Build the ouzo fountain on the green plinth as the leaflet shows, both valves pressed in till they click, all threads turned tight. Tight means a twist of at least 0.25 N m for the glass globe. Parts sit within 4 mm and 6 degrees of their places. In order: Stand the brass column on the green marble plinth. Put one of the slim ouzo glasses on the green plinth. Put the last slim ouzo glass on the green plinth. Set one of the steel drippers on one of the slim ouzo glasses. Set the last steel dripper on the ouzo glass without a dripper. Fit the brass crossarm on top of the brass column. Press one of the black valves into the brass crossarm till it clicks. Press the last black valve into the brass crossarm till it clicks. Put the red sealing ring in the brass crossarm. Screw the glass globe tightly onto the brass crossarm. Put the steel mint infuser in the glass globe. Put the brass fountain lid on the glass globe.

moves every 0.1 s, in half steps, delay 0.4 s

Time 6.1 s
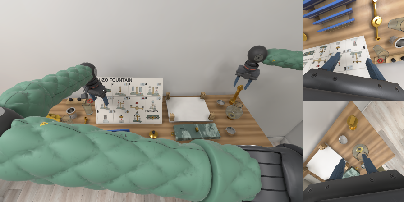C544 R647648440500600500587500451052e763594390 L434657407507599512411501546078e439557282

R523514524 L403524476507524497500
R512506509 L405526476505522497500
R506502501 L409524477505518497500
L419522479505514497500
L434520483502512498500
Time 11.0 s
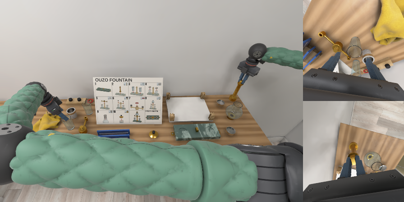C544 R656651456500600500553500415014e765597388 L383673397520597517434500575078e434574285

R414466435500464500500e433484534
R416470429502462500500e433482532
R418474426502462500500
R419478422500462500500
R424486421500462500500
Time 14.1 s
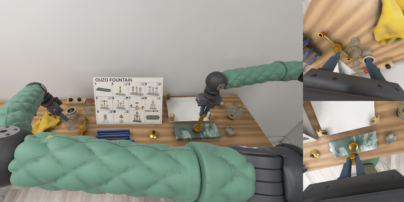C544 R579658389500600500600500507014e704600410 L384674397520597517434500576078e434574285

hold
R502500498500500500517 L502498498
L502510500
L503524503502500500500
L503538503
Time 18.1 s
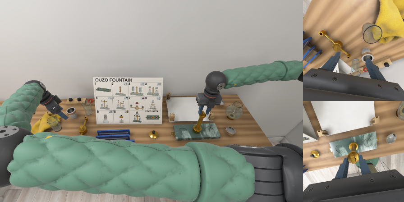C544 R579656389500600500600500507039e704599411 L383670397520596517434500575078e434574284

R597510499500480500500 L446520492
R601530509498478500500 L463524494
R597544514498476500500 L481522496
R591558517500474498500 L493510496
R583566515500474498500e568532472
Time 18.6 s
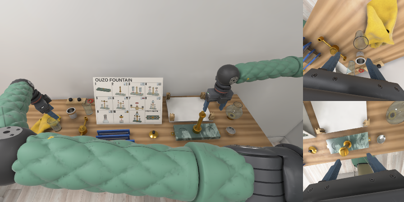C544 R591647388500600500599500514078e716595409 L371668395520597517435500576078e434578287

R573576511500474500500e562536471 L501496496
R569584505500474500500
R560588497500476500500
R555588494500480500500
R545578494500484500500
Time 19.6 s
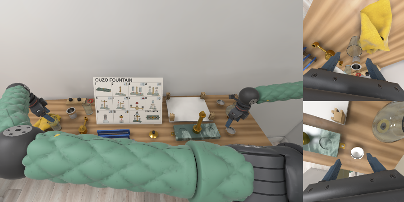C544 R630684392500600499584501554078e757614392 L365673394519597517434500575078e433583291

hold
hold
hold
hold
L503494497
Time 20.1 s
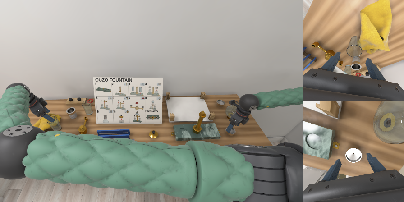C544 R633691391500600500583500556078e758617390 L365673394519597517434500575078e433583291

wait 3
L501508496502500500500
L501524496
L500540498
L502544498
L504538499
L503524497500500500471
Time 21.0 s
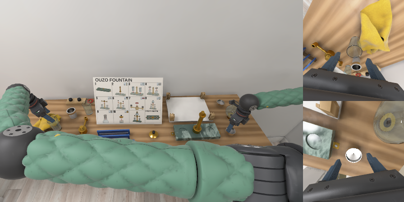C544 R633691391500600500583500556078e758617390 L365675394519597517434500575078e433583291

L501512496
hold
L502496498
hold
hold
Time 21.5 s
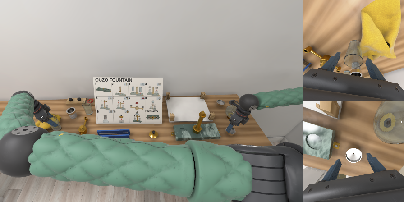C544 R633691391500600500583500556078e758617390 L365685394520596517434500575076e433587294

L502496498500500500496
hold
hold
hold
hold
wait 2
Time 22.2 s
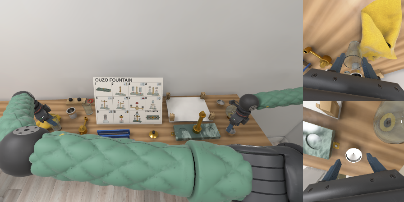C544 R633691391500600500583500556078e758617390 L365685394520597517434500575052e433587295

L502484498
L505468497
L515444497502504500500
L531430497502508500500
L562428498500514500500
L588436500500518500500
L607448500500520500500
L615460500500522500500
L621472501500524498500
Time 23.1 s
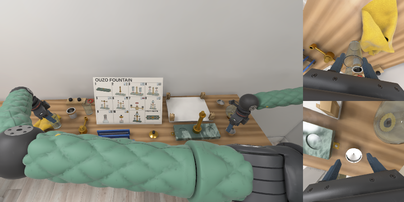C544 R633691391500600500583500556078e758617390 L368677394520596517436499577052e433582291

L619478500500526498500
L619482498500528498500
L620486497500528498500
L622488497500528498500
L622488497500528500500
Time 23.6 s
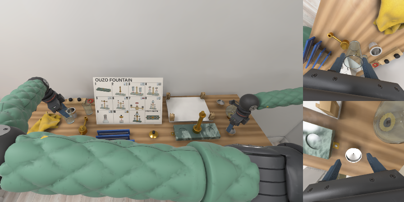C544 R633691391500600500583500556078e758617390 L394665394522597513451499587052e436568280

L622490497500530500500
L622490497500532498500e499502512
L620492497500532498500
L620494495500530500500
L620494495500532500500
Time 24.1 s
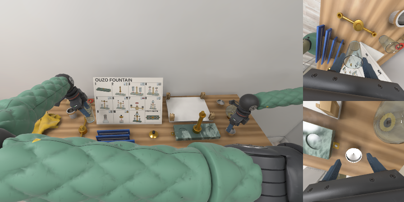C544 R633691391500600500583500556078e758617390 L424663394525597507474499597052e437561275

L618496494498532498500
L621498493498532498500
L618500494500530498500
L616500494500530500500
L617500492500530500500
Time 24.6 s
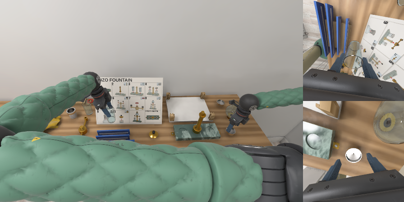C544 R633691391500600500583500556078e758617390 L455662394525597500502499600052e438560275

L619502492500530500500
L617504492500530498500
L621508493500530498500
L617508492500528498500
L615510489500528500500
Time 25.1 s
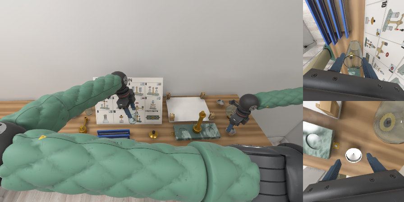C544 R633691391500600500583500556078e758617391 L486662392525597492530500596052e436568282

L615512489500526500500
L617514490500524500500
L617516490500524500500
L617520490500524498500
L611520490500522498500e536618592
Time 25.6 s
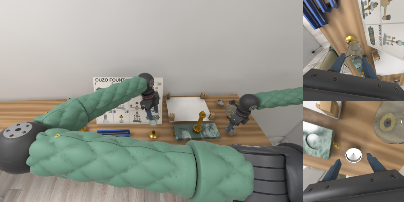C544 R633691391500600500583500556078e758617391 L515665391522596486553500585052e434585296

L599520490500516500500e540602585
L586518491500514500500
L559518491500510500500
L538514494
L517506496500502500500
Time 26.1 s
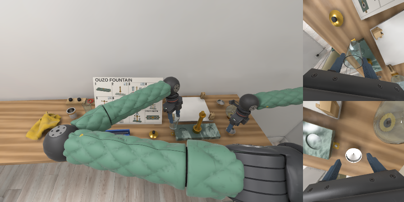C544 R633691391500600500583500556078e758617391 L545671389519596482570499571052e438615317

hold
hold
hold
hold
hold
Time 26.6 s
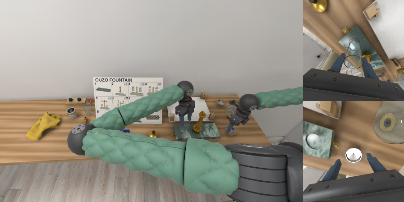C544 R633691391500600500583500556078e757617391 L559675387518596480575500566052e445629328

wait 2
L500504498
L498512498
L500518498
L500518498
L502512498
hold
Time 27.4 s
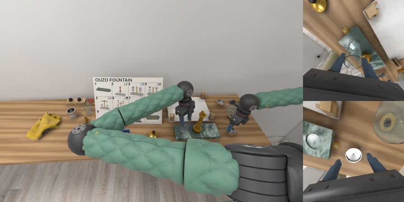C544 R633691391500600500583500556078e758617391 L559676388518596480576500566052e445629328

hold
L500498498500500500514
hold
hold
hold
L502494498
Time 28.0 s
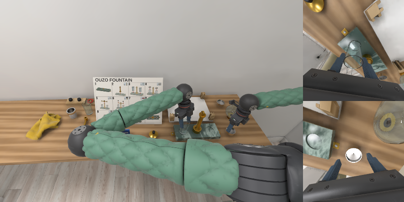C544 R633691391500600500583500556078e757617391 L559680388517596480576500566052e445630328

L502484498
L502470498502500500512
L498456500
L489446502
L466444505
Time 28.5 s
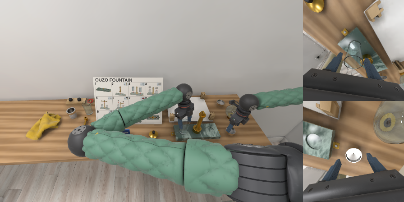C544 R633691391500600500583500556078e757617391 L558680388518596480576500566066e445630328

L440450511
L415456513500494502500
L402460515502488502500
L392462514502482502500
L389468511503478503500
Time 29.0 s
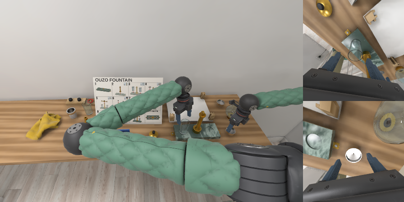C544 R633691391500600500583500556078e757617391 L553668389517597481576499566078e443625326

L390472508503476505500
L390474504503474505500
L387474501503472505500
L390478497505470507500
L388478495505468507500e506430440
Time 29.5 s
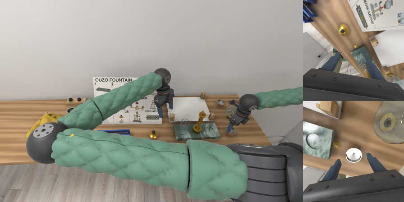C544 R633691391500600500583500556078e758617391 L524659393518597485564500577078e434596304

L389480493503468507500e508438446
L386480495503466507500e509444451
L384484494503466507500
L386486495503466507500
L386488497502466509500
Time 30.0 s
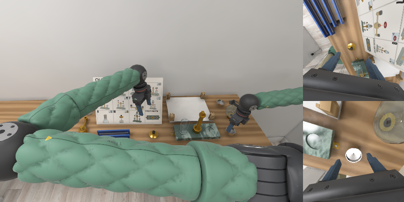C544 R633691391500600500583500556078e758617391 L498654393517598492544500590078e434575288

L389490501502466509500
L386494507500464508500
L386498513500466508500
L389502520500468508500
L390508530500468508500
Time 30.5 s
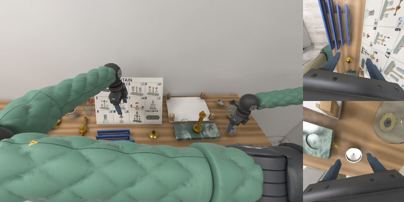C544 R633691391500600500583500556078e758617391 L467651392512599498514500599078e438560275

L397514538500468508500
L403520548498470508500
L407522557498472508500
L415528565499474506500
L423534569499478506500
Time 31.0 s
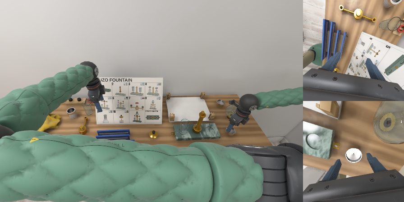C544 R633691391500600500583500556078e758617391 L438653398506600501484500599078e438559275

L426542571499480506500
L435544569499486504500
L449546562501492504500
L464546551
L480538532
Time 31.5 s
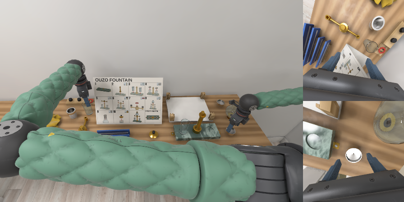C544 R633691391500600500583500556078e758617390 L414661414502600500461501592078e434575290

L492530517
L499514504
L502502500500500500500
L502496498
hold
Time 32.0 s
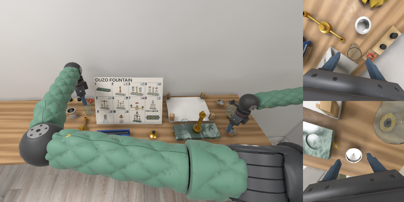C544 R633691391500600500583500556078e758617390 L403672427500600500456500590078e434597304

L502500498
L505510497
L505524497
L505536497
L502542498
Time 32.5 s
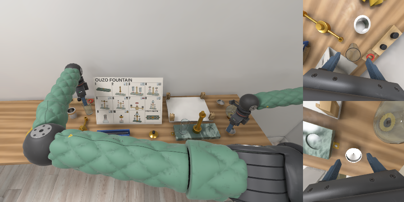C544 R633691391500600500583500556078e758617390 L403674428500600500456500590078e435600306

L502536498
L503526497502500500471
L503512497
L501502496
hold
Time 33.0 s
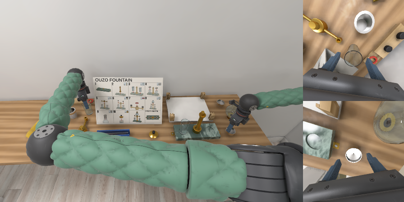C544 R633691391500600500583500556078e758617390 L403683428500600500456500590078e435602307

hold
hold
L502496498500500500496
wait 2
L501496496
hold
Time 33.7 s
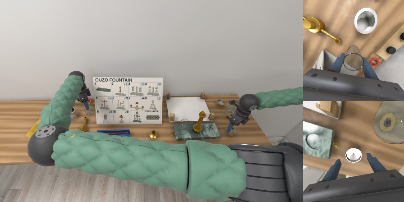C544 R633691391500600500583500556078e758617390 L403686428500600500456500590052e435603307

hold
L501494496
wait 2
L503494497
hold
R502496498 L503492497
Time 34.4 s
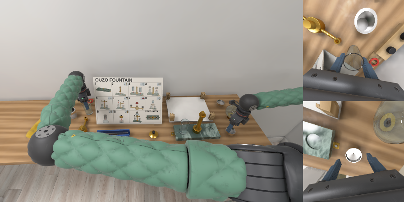C544 R633691391500600500583500556078e758617390 L403686428500600500456500590052e435603307

R504486499500498500500 L501482496
R509476498500496500500 L501466494
R522468501500492500500 L504446484
R540466503500488500500 L506426473
R565472504500480500500 L510406463
R581480506500476500500 L516394458
R584482509500476500500e566470455 L524388456
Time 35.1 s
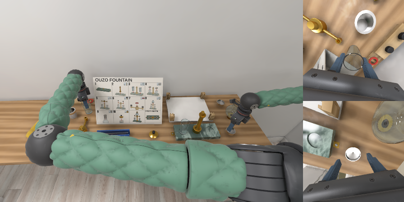C544 R634688391500600499582500557078e759616390 L403682428500600500456500590052e435602306

R576482509500478500500e556472460 L533392456e499450467
R563478510500484500500e543478465 L545398457e502452466
R550476507500490500500e533480471 L557408458e504456466
R534482506 L574420462e505456468
R522492503 L590438465e505470470
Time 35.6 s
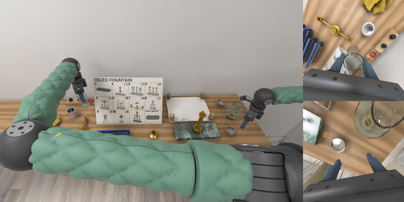C544 R651682393500600500570500571078e774608381 L407658418500600500456499590052e434584296

R512498501 L603454470e505476479
L612470476
L614486479
L615492481
R500496498 L617496480
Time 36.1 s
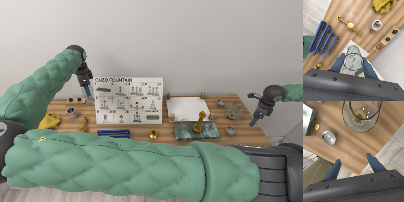C544 R661678395500600500565500576078e784603373 L425638408500600500456499590052e435568283

L617496480
L620496478
L617496480
L616494479
L616492479
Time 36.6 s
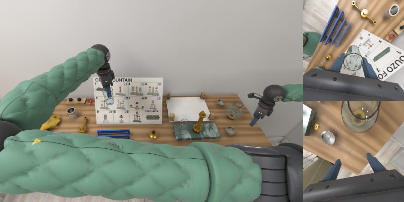C544 R661678395500600500566500575078e784603372 L454636403500600500456500590052e437562279

L616490477
L614490479
L615486481
L617486482
L617484484
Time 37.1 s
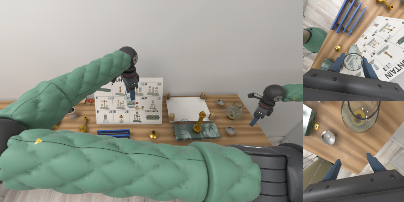C544 R661678395500600500566500575078e784603373 L484635398500600500456500590052e436564281

L614484487
L611484490
L604486493e526658629
L601484496
L603482499
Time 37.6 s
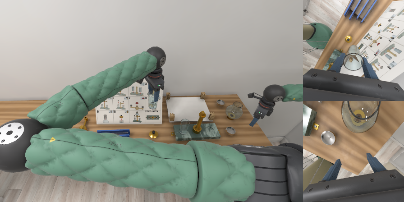C544 R661678395500600500566500575078e784603373 L514632394500600500456500590052e434580294

L600484502
L599482506e570580635
L601482509e566540626
L602484513e564506617
L611488515e567494618
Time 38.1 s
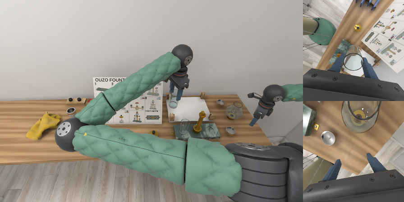C544 R661678395500600499566500575078e784603373 L540629394500600500456500590052e441615325

L615498518e569478612
L614508520e563462601
L607526516e553454582
L600544511e548452568
L582566498e538458550
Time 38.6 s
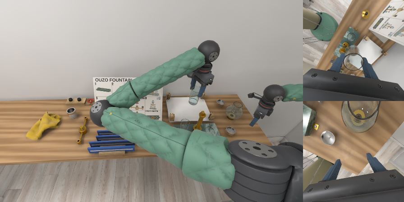C544 R661678395500600500566500575078e784603373 L567626398500600500456500590052e458624357

L570582491e532480538
L553596485e526520522
L538602478e524548512
L525608471
L517604469
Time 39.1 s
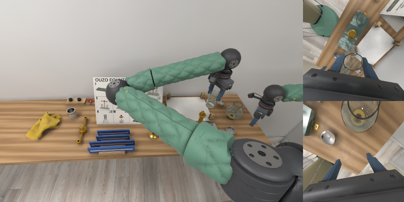C544 R661678395500600500566500575078e783603373 L592638400499600500456499590052e472612378

L513592470
R500498498 L508578473
L504554481
L501536486
L500516490
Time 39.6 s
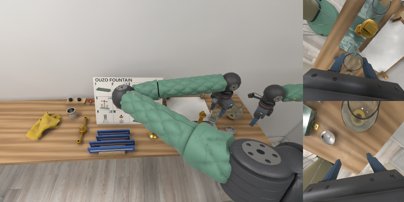C544 R661678395500600500566500575078e783603373 L600665395500600500456500590052e476622380

hold
hold
hold
hold
hold
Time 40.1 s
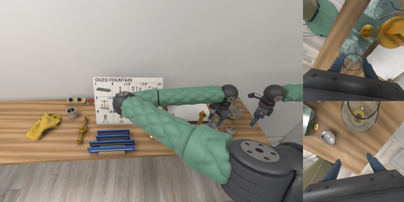C544 R661678395500600500566500575078e783603373 L601676391500600500456500590052e476630378

L500498500
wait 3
L500502498
L498510498
L498516498
L500518498
L500512498
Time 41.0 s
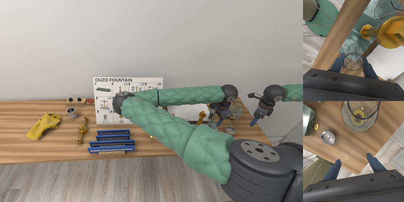C544 R661678395500600500566500575078e783603373 L601676391500600500456500590052e476630378

hold
hold
hold
L500498498500500500514
hold
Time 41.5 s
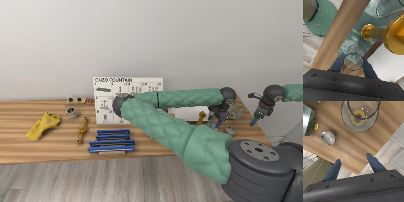C544 R661678395500600500566500575078e783603373 L601681391500600500456500590052e476632377

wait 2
L500490498
L500478498
R498490498 L500458498500500500506
R495480495 L500436498
R484472490 L494416501e495456511
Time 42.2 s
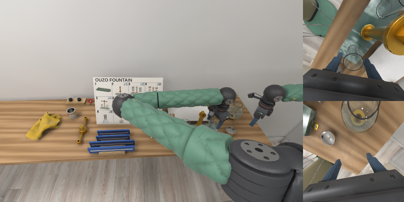C544 R661678395500600500566500575078e783603373 L600680391500600500456500590066e476631377

R470474487 L480404506
R455486483 L460400513500498500500
R446508484 L438412521500496498500
R438530484 L418430526502496498500
R431550486 L405450528502496498500
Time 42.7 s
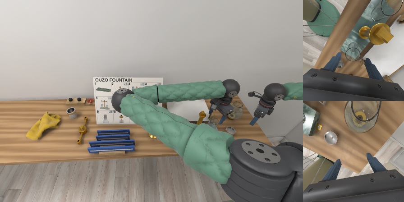C544 R658674394500600500566500575078e781601375 L599663392500600500456500590072e475622378

R427558487 L395466527500494498500
R431552495 L394482523501492496500
R447540500 L393492521503492497500
R466532498 L389498518502492498500e438472394
R486520499 L389504512502492498500e445472391
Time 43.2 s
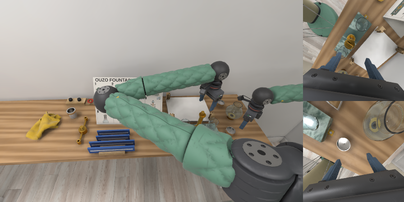C544 R643682391500600499566500575078e769607385 L580648398502600501454500589072e462612366

L390508508503492497500e453470391
L390512504503492497500
L389514499503492497500
L388516497503490497500
L391516492505490497500
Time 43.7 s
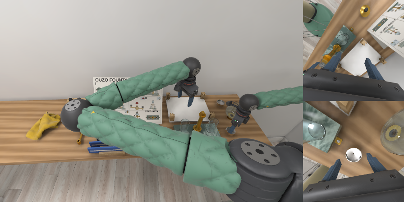C544 R633691391500600500566500575078e757615391 L548648403505600503447500585072e441603331

L390518489505490497500
L390518487503490497500
L392520486503490497500
L391522483505490497500
L391522481505490497500
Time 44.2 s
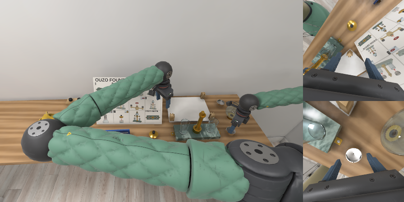C544 R633691391500600500566500575078e757615391 L522652403508599506441500580072e435596307

R500498498 L393522482502490498500e500480436
L393522482502490498500
L393524482503490497500
L392526479505490497500
L392524479505490497500
